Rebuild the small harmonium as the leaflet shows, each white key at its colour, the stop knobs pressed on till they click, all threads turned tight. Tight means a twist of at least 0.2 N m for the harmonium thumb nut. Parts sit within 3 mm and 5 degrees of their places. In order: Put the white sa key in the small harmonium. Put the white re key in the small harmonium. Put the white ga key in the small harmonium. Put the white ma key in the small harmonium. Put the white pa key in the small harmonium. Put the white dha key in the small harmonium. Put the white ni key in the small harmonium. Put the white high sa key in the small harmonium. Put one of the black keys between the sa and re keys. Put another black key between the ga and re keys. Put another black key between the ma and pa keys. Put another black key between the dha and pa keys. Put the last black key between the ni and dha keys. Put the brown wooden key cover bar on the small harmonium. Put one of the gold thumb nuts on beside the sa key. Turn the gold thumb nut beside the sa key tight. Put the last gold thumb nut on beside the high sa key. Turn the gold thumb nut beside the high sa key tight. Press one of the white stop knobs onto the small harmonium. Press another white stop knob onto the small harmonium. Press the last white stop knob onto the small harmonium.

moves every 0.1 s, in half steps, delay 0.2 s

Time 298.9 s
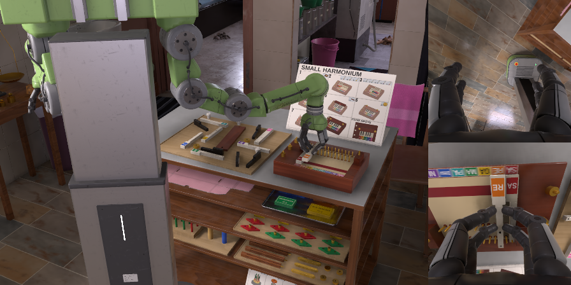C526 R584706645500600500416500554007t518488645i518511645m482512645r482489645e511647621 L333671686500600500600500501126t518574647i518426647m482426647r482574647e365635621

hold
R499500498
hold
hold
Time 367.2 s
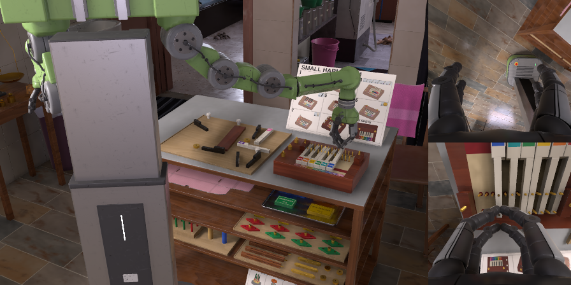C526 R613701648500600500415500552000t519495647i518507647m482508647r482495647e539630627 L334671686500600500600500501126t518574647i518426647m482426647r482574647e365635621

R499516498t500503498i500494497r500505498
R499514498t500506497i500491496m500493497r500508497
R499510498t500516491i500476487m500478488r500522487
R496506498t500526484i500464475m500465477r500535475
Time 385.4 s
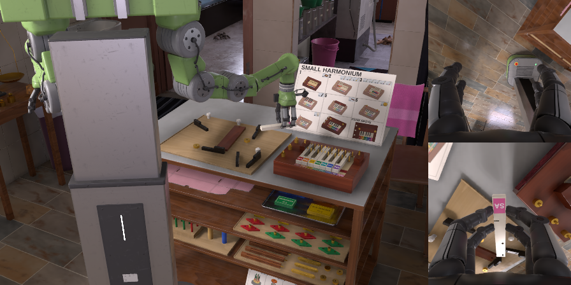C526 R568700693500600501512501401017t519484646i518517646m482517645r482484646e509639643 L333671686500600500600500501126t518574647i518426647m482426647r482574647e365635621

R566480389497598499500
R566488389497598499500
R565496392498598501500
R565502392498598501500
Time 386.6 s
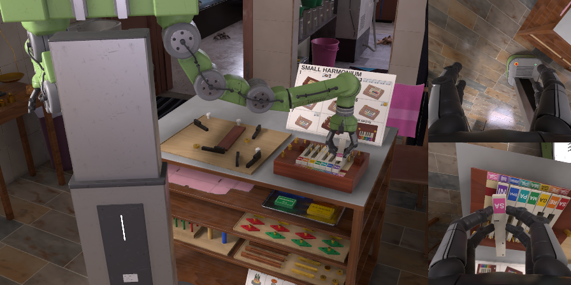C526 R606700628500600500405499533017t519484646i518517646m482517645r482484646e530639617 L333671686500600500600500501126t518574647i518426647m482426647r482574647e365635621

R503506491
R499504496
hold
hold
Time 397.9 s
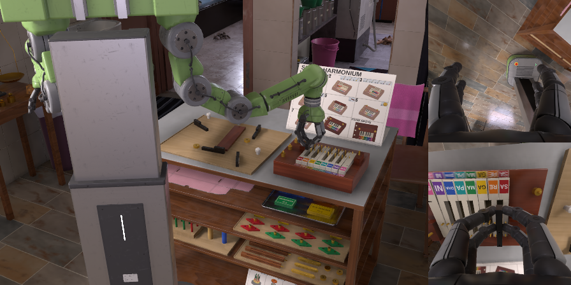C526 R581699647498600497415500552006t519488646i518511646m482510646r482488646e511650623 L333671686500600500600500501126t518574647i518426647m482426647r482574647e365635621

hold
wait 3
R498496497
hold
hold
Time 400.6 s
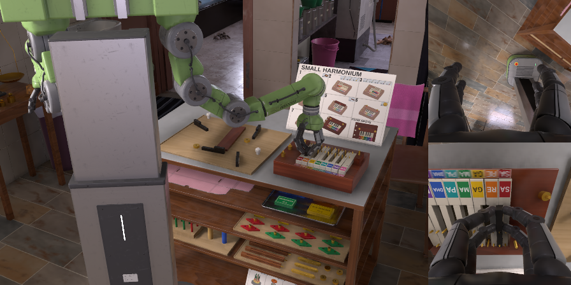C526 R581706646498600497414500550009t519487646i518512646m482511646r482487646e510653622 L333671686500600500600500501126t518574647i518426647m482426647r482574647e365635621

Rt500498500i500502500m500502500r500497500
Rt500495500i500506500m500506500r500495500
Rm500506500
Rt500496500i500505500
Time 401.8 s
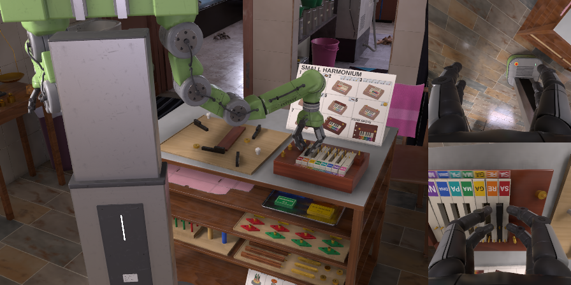C526 R581703646498600497414500550024t519480646i518520646m482520646r482481646e510652622 L333671686500600500600500501126t518574647i518426647m482426647r482574647e365635621

hold
R498494497t499494500i500506500m500506500r500493500
R496488498t499490500i500510500m500510500r500490500
R487484499500498500500
R471482503500494500500
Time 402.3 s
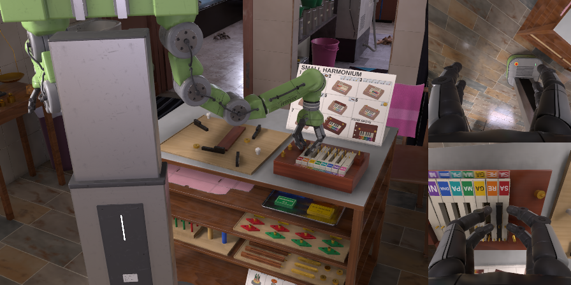C526 R581702646498600497414500550024t519480646i518520646m482520646r482480646e510652622 L333671686500600500600500501126t518574647i518426647m482426647r482574647e365635621

R442482510502490499500
R412486515502484499500
R388492519502478499500
R377496521501476502500
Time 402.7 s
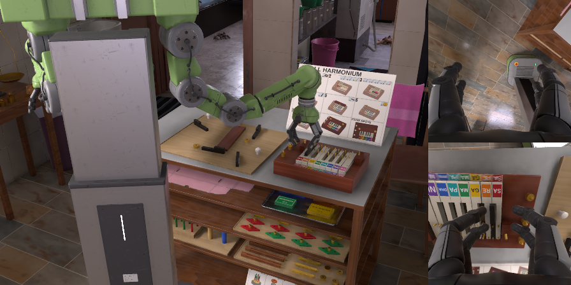C526 R574699648499600497412500547043t518470646i518529646m482529646r482471646e505653622 L334671686500600500600500501126t518574647i518426647m482426647r482574647e365635621

R375506521501476502500
R376516522501476502500
R376532522502476503500
R377544521502476503500
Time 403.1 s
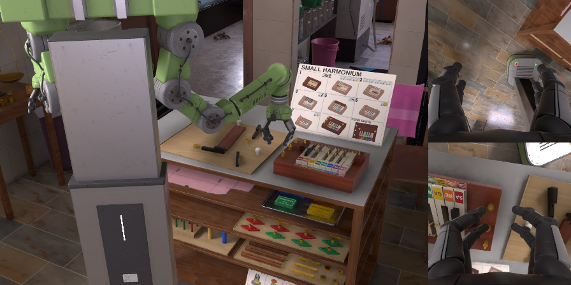C526 R550698652501600498405501532044t518470646i518530646m482530646r482471646e485657617 L333672686500600500600500501126t518574647i518426647m482426647r482574647e365635621

R386552520503478501500
R403550516503482501500
R432538509502488503500
R461526507502492503500
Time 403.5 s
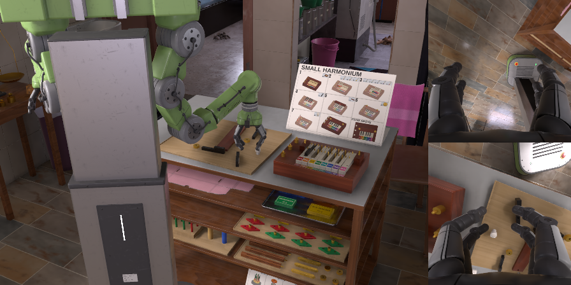C526 R527705657501600499401501517044t518470646i518530646m482530646r482471646e469661607 L333672686500600500600500501126t518574647i518426647m482426647r482574647e365635621

R484514501
hold
hold
hold
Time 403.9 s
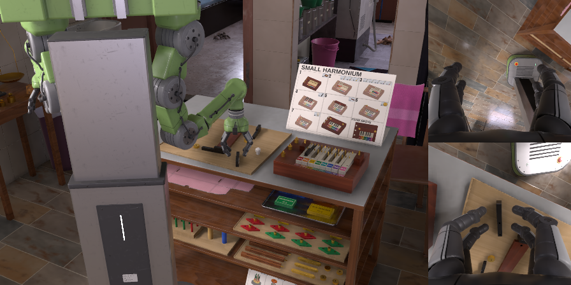C526 R514712660500600500400500509044t518470646i518530646m482530646r482471646e465663602 L333672686500600500600500501126t518574647i518426647m482426647r482574647e365635621

hold
R500500500
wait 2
R502500499
hold
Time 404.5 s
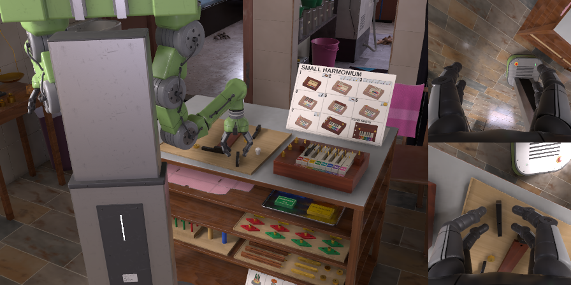C526 R514713660500600500400500509044t518470646i518530646m482530646r482471646e465663602 L333672686500600500600500501126t518574647i518426647m482426647r482574647e365635621

R501502497t500502500i500498500m500498500r500502500
R500512500t500508500i500492500m500492500r500508500
R501522502t500512500i500488500m500489500r500511500
R501532502t500511500i500488500m500489500r500511500
R503534501t500511500i500488500m500489500r500511500
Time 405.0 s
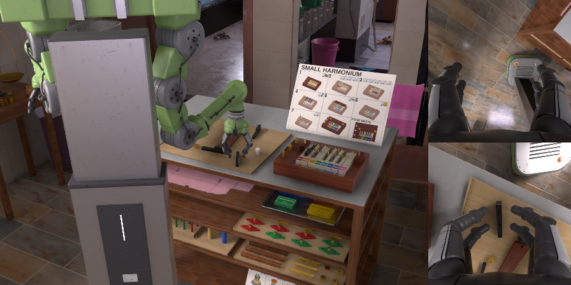C526 R515715660500600500400500509035t518475646i518526646m482526646r482475646e465663602 L333672686500600500600500501126t518574647i518426647m482426647r482574647e365635621

R502526499t500503499i500495499m500495499r500505499
R501514497t500512495i500482493m500482493r500518493
R499506498t500502500i500498500m500497500r500503500
Rt500505499i500492498m500493498r500507498
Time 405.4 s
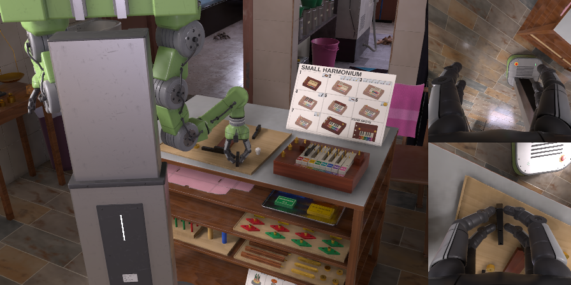C526 R515720660500600500400500509013t518486646i518514646m482515646r482485646e466665602 L333672686500600500600500501126t518574647i518426647m482426647r482574647e365635621

Rt500513495i500481491m500482492r500518492
Rt501520490i500472484m500472485r500528485
Rt501517492i500476487m500477488r500524488
Rt500514493i500479490m500480490r500521490
Rt500513494i500481491m500482491r500518491
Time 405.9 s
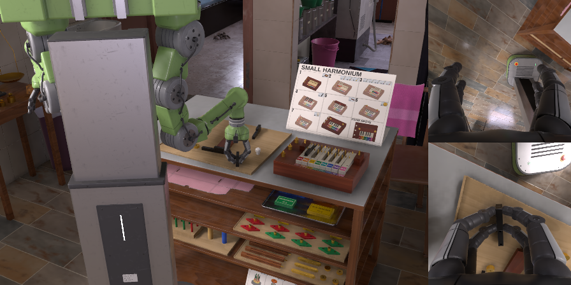C526 R515721660500600500400500509007t518488646i518511645m482511645r482489645e465665602 L333672686500600500600500501126t518574647i518426647m482426647r482574647e365635621

Rt500512494i500482491m500483492r500517492
Rt500511495i500483492m500484493
Rr500516493
R501498497i500484493m500485493r500515493
R501486497
R502474496
R508462490500502500500
R521454477500504500500
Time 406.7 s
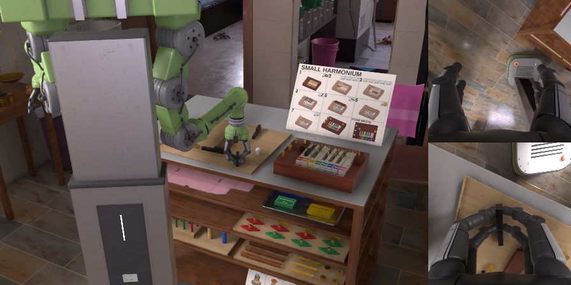C526 R515720660500600500400500509007t518488645i518511645m482511645r482489645e465664602 L333672686500600500600500501126t518574647i518426647m482426647r482574647e365635621

R546448453498510501500
R573446433497516499500
R591446423497520499500
R602448423497520499500
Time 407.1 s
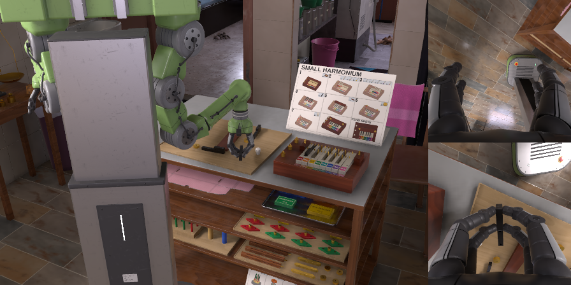C526 R520711655500600500401500512007t518488645i518511645m482511645r482489645e465662603 L333672686500600500600500501126t518574647i518426647m482426647r482574647e365635621

R611454436497522499500
R615460453496522501500
R618472472496522501500
R623484490497522499500
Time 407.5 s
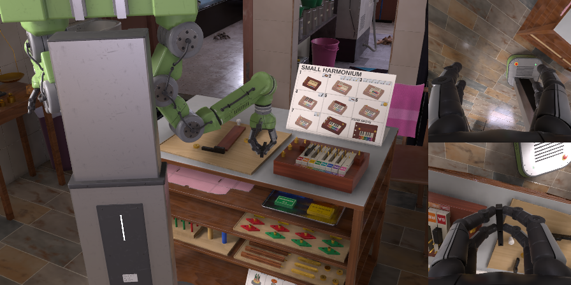C526 R540700640500600500404500527007t518488645i518511645m482511645r482489645e473659609 L333672686500600500600500501126t518574647i518426647m482426647r482574647e365635621

R625494508497522499500
R623500519499520498500
R609506526498518497500
R590510527498516497500
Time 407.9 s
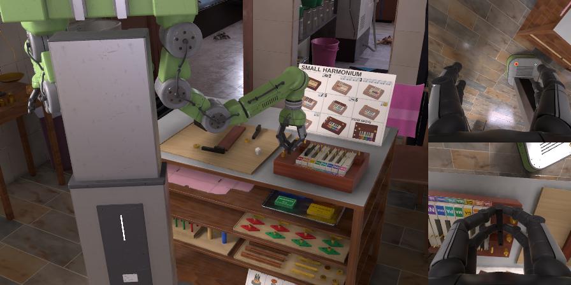C526 R566697637498600498409499542007t518488645i518511645m482511645r482489645e497654616 L333671686500600500600500501126t518574647i518426647m482426647r482574647e365635621

R557512520501510497500
R529510512
R509506503502502496500
hold
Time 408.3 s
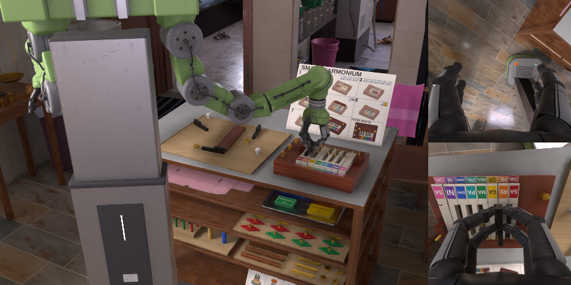C526 R585699642497600497414499552007t518488645i518511645m482511645r482489645e515650622 L334671686500600500600500501126t518574647i518426647m482426647r482574647e365635621

hold
hold
hold
hold
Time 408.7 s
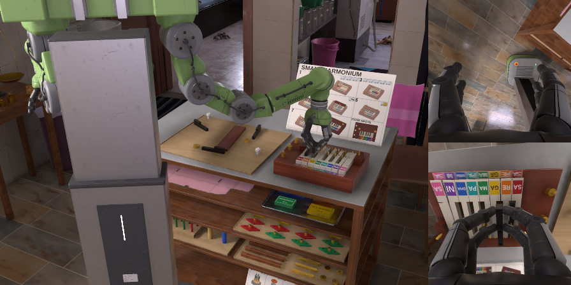C526 R587700643498600498415500552007t518488645i518511645m482511645r482489645e515650622 L333671686500600500600500501126t518574647i518426647m482426647r482574647e365635621

R499498498
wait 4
R498498497
hold
hold
hold
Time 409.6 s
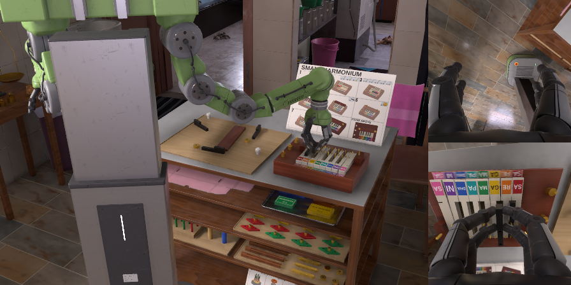C526 R587700643498600498415500552007t518488645i518511645m482511645r482489645e515650622 L333671686500600500600500501126t518574647i518426647m482426647r482574647e365635621

R497500499
R497504499498502501500
R499510498
R499512498
R499512498
R499512498
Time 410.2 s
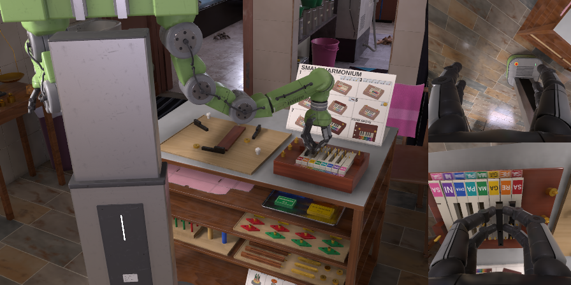C526 R587701643498600497415500553007t518488645i518511645m482511645r482489645e515650622 L333671686500600500600500501126t518574647i518426647m482426647r482574647e365635621

R499508498
R498504497
hold
hold
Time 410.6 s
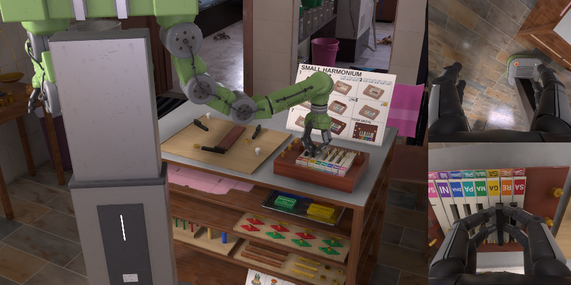C526 R587704643498600497415500553007t518488645i518511645m482511645r482489645e515651622 L333671686500600500600500501126t518574647i518426647m482426647r482574647e365635621

hold
Rt500506498i500492497m500492497r500508497
Rt500499500i500499500m500499500r500501500
R497496499i500501500m500501500r500499500
Rt500499500i500501500m500501500r500499500
Rt500499500i500502500m500502500r500498500
Rt500497500i500503500m500502500r500498500
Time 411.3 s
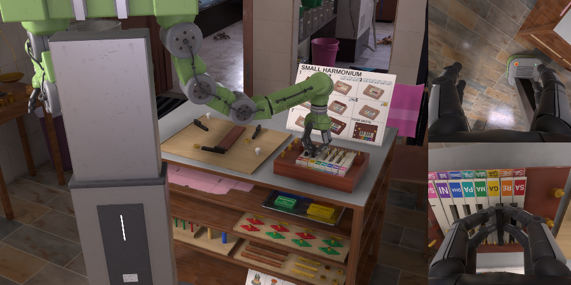C526 R587705643498600497415500553009t518487646i518512646m482512646r482488646e515651622 L333671686500600500600500501126t518574647i518426647m482426647r482574647e365635621

Rt500496500i500504500m500504500r500497500
Ri500504500r500496500
Rt500497500i500504500m500504500r500496500
hold
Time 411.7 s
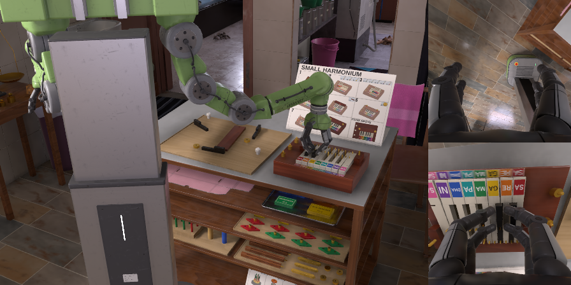C526 R587704643498600497415500553014t518485646i518514646m482515646r482485646e515651622 L333671686500600500600500501126t518574647i518426647m482426647r482574647e365635621

R498494497
R498488497m500502501
R499482498
R499478498r500499501
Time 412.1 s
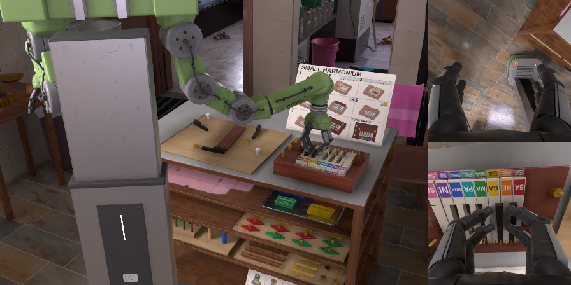C526 R587704643498600497415500553021t518481646i518519646m482518645r482482646e515651622 L333671686500600500600500501126t518574647i518426647m482426647r482574647e365635621

R499484498t500499501i500501501
R499492498
R499496498
hold
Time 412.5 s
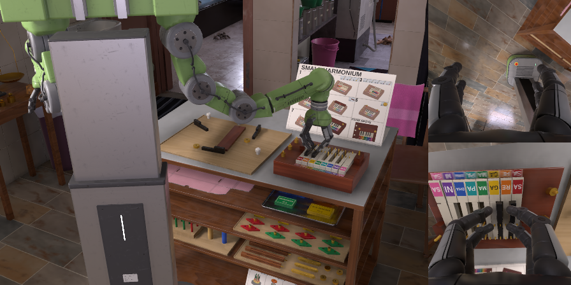C526 R587701643498600497415500553022t518481646i518519646m482520646r482480646e515650622 L333671686500600500600500501126t518574647i518426647m482426647r482574647e365635621

hold
R493490507502490499500t500495500i500505500m500506501r500495500
R486480519502478499500t500491500i500509500m500510501r500490500
R474476541500454500500m500509500r500491500
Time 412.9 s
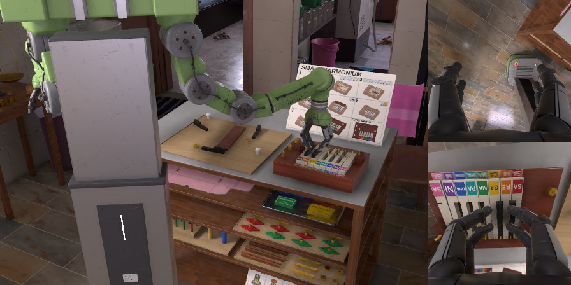C526 R587700643498600497415500553024t518480647i518520647m482520646r482480647e516650622 L333671686500600500600500501126t518574647i518426647m482426647r482574647e365635621

R464478562500430500500
R456484579500412500500
R452490587502404499500
R450498588503402501500
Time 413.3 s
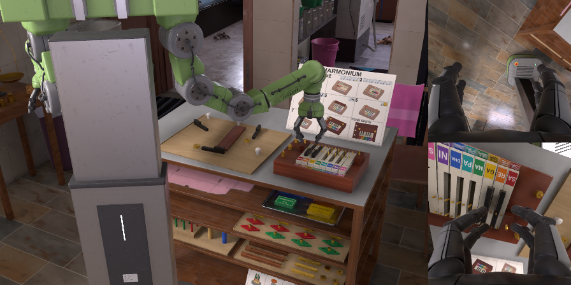C526 R582697652499600497403500523041t518471647i518528647m482528647r482471647e513649625 L333671686500600500600500501126t518574647i518426647m482426647r482574647e365635621

R450504588501400502500
R450512588501400502500
R451516590503402501500
R451520590503402501500
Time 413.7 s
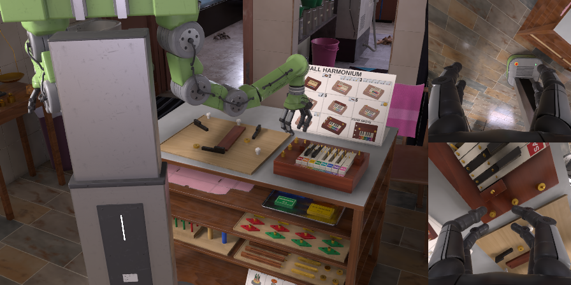C526 R571697673501600497417500444042t518471647i518529647m482529647r482471647e508648632 L333671686500600500600500501126t518574647i518426647m482426647r482574647e365635621

R451522590503400501500
R453524589503402501500
R450526588501402502500
R450526588501402502500
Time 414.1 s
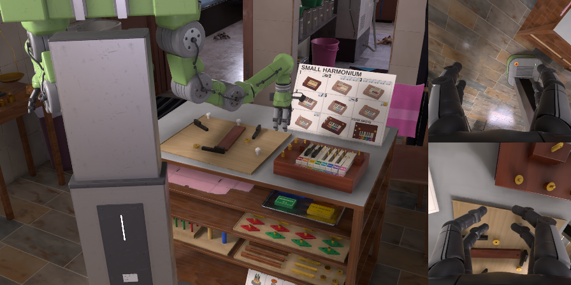C526 R561701693502600499476499403042t518471647i518529647m482529647r482471647e505647640 L333671686500600500600500501126t518574647i518426647m482426647r482574647e365635621

R453526589503400501500
R451526590503400501500
R453522589503404501500
R458518581501410502500
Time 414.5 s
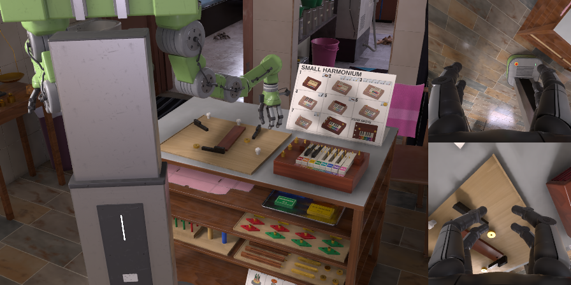C526 R551708713501600499548499412042t518471647i518529647m482529647r482471647e504643650 L333671686500600500600500501126t518574647i518426647m482426647r482574647e365635621

R463514570501422502500
R474510548503448501500
R486504526503470501500
R496500508
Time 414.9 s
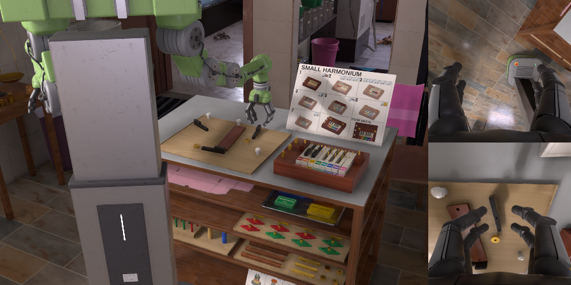C526 R543712730500600499590500456042t518471647i518529647m482529647r482471647e504635663 L333672686500600500600500501126t518574647i518426647m482426647r482574647e365635621

hold
R499500496502500499500
hold
hold
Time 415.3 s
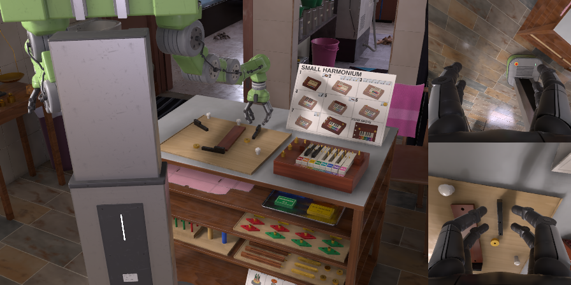C526 R542713732499600499593500464042t518471647i518529647m482529647r482471647e505633666 L333671686500600500600500501126t518574647i518426647m482426647r482574647e365635621

hold
R499496498
R499502498t500506500i500493500m500495500r500506500
R500514500t500512500i500488500m500489500r500512500
R500526500t500513500i500487500m500488500r500512500
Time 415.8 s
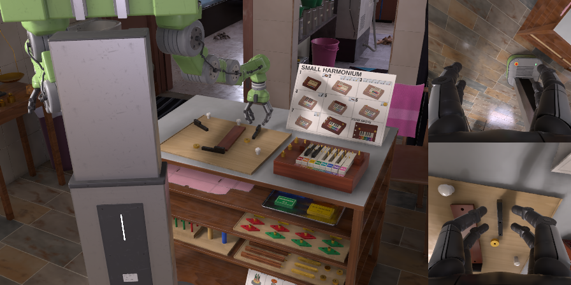C526 R542713732500600500593500464042t518471647i518529647m482529647r482471647e504633666 L333672686500600500600500501126t518574647i518426647m482426647r482574647e365635621

R499534498t500512500i500488500m500488500r500513500
R499530498t500506500i500494500m500495500r500506500
R499518498t500504500i500496500m500495500r500505500
R499506498502498499500t500504499i500495498m500496499r500504498
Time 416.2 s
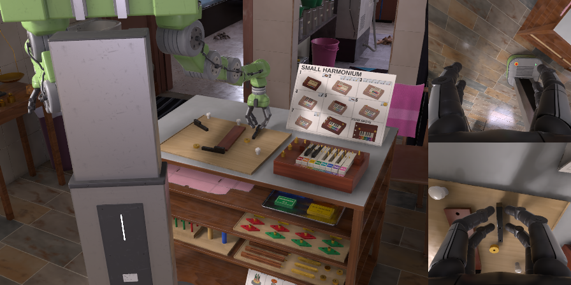C526 R542718732500600500593500464016t518484647i518516647m482518647r482483647e505632668 L333671686500600500600500501126t518574647i518426647m482426647r482574647e365635621

Rt500501500i500498500m500497500r500502500
Ri500498499r500501500
Rt500500499m500498500
hold
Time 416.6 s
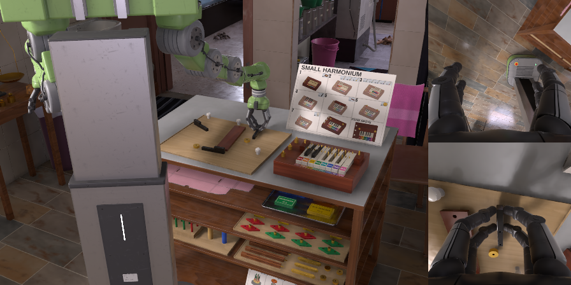C526 R542721732500600500594500465010t518488647i518513647m482514647r482487647e506632669 L333671686500600500600500501126t518574647i518426647m482426647r482574647e365635621

Rt501501499i500498499r500502500
Ri500498499
Ri500497499m500498499r500502499
Rr500502499
Rt500502500m500497500
hold
R499494498t500505498i500492497m500493497r500508497
R499490498t500510496i500486494m500486494r500515494
R503482493500506500500t500514494i500480491m500480490r500522490
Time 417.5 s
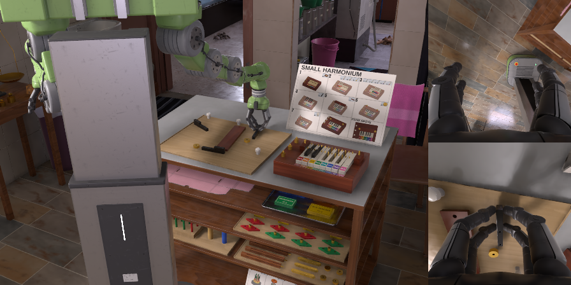C526 R542721732500600500594500465009t519487647i518513647m482512647r482487647e506632669 L333671686500600500600500501126t518574647i518426647m482426647r482574647e365635621

R513478487500514500500r500521490
R536472474500534500500
R564470455500560500500i500481491r500519491
R583468438502582499500
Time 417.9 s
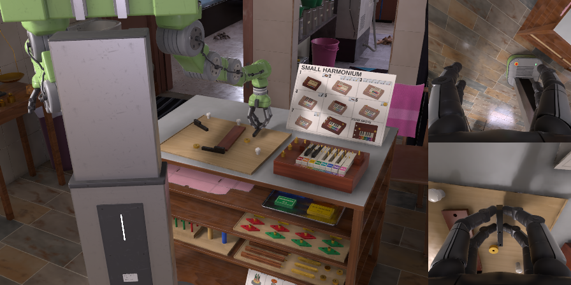C526 R544717731500600500591500458007t519489646i518511646m482511646r482489646e506633667 L333672686500600500600500501126t518574647i518426647m482426647r482574647e365635621

R594468428502594499500
R597466422500600500500
R592464418500602500500
R584466413499602498500
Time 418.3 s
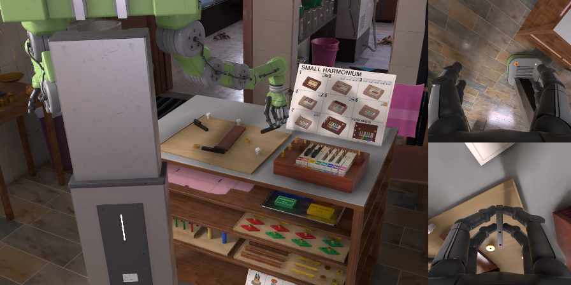C526 R563711718501600501549501413007t519489646i518511646m482511646r482489646e512635659 L333671686500600500600500501126t518574647i518426647m482426647r482574647e365635621

R576466412499602498500
R568466407497602499500
R559468401497602499500
R551470396497600499500
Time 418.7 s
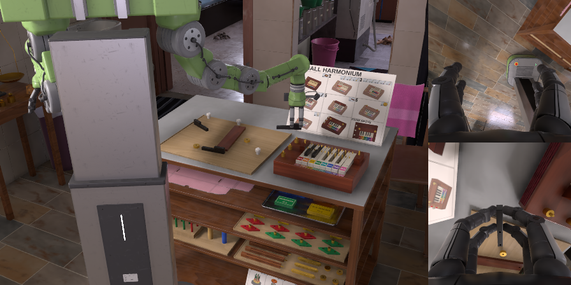C526 R580704699501600501475501403006t519489646i518511646m482511646r482489646e519636650 L333671686500600500600500501126t518574647i518426647m482426647r482574647e365635621

R543474390497600499500
R533478387497602499500
R525484382497602499500
R519490380497600499500
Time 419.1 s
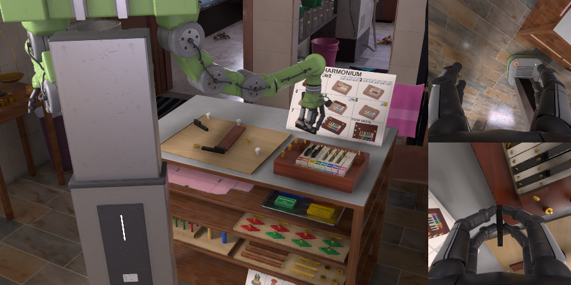C526 R591698677501600499416500446006t519489646i518511646m482511646r482489646e523638640 L333671686500600500600500501126t518574647i518426647m482426647r482574647e365635621

R514496376498600501500
R510502385498590501500
R507510402498576501500
R503512428498556501500
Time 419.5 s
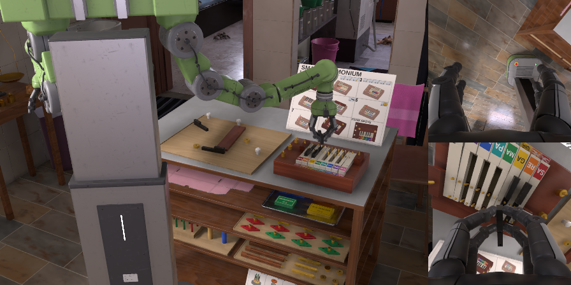C526 R595697651500600498402500518006t519489646i518511646m482511646r482489646e523643628 L333671686500600500600500501126t518574647i518426647m482426647r482574647e365635621

R500512457498534501500
R498506479497516499500
R497502492
hold
